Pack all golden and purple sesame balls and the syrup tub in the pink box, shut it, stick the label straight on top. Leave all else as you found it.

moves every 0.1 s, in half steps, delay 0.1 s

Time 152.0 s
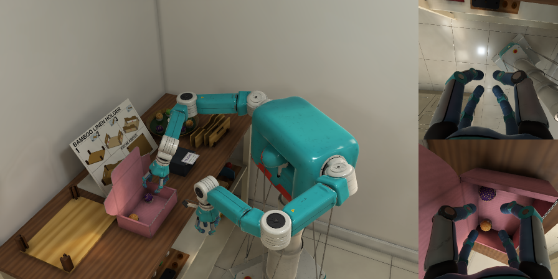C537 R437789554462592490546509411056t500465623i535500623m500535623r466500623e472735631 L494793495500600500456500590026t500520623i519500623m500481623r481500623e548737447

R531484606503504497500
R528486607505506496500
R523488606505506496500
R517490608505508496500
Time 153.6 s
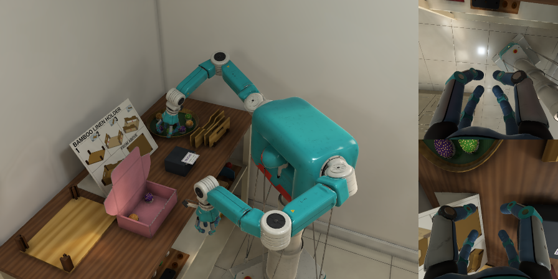C537 R442785647473596509524516404056t500465623i535500623m500535623r466500623e511711685 L494793495500600500456500590026t500520623i519500623m500481623r481500623e548737446

R476500606503512497500
R476500606503512497500
R476500606505510496500
R474500605505510496500
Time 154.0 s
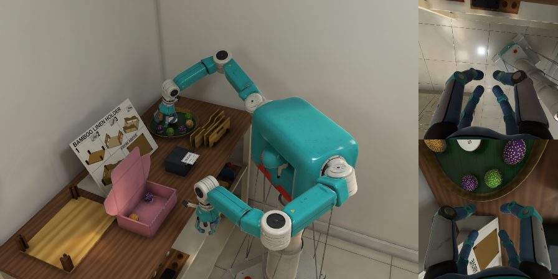C537 R437785670478597513517517403056t500465623i535500623m500535623r466500623e514710686 L494793495500600500456500590026t500520623i519500623m500481623r481500623e548737446

R474502607505510496500
R474502607503510497500
R474502607503508497500e469522490
R472508601506508498500
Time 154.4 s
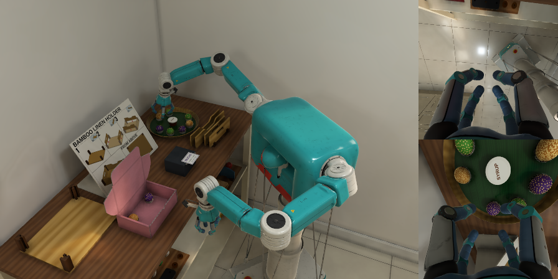C537 R431786692482597517510519402056t500465623i535500623m500535623r466500623e511714685 L494793495500600500456500590026t500520623i519500623m500481623r481500623e548737446

R473512592504508499500
R480524575504506499500
R486534550
R494530525502502499500
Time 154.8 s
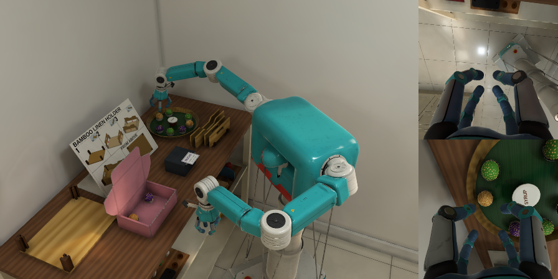C537 R425790712485597520506521402056t500465623i535500623m500535623r466500623e502722682 L494793495500600500456500590026t500520623i519500623m500481623r481500623e548737447

R500514511
hold
hold
R497520503
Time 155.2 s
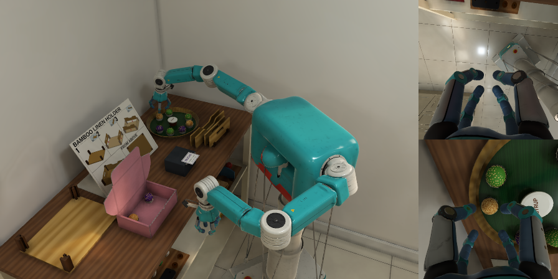C537 R424794715486597521505522403056t500465623i535500623m500535623r466500623e499726680 L494793495500600500456500590026t500520623i519500623m500481623r481500623e548737447

R492546507
R491564510
R492564513
R495554510
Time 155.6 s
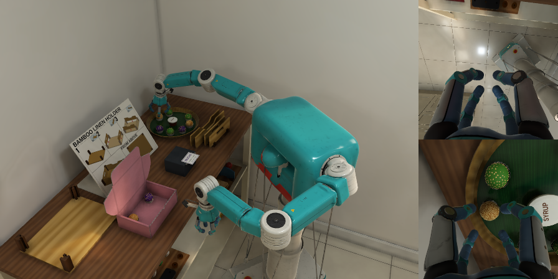C537 R423803716486597521505522403056t500465623i535500623m500535623r466500623e496733677 L494793495500600500456500590026t500520623i519500623m500481623r481500623e548737447

R496538508
R499518504
R500504500
hold
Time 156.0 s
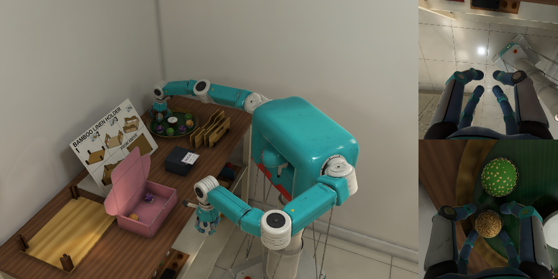C537 R422812718486597521505522403056t500465623i535500623m500535623r466500623e491743671 L494793495500600500456500590026t500520623i519500623m500481623r481500623e548737447

hold
Rt500504500i496500500m500496500r504500500
Rt500512500i488500500m500488500r512500500
Rt500512500m500488500r512500500
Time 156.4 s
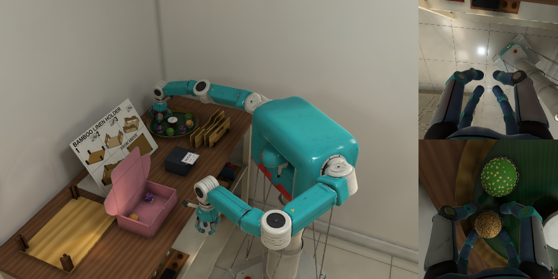C537 R422812718485597521505522403055t500466623i534500623m500534623r466500623e491743671 L494793495500600500456500590026t500520623i519500623m500481623r481500623e548737447

Rt500502499i497500499m500497499r503500499
Rt500505498i492500497m500492497r508500497
Rt500506498i491500497m500492497r509500497
Ri492500498r508500498
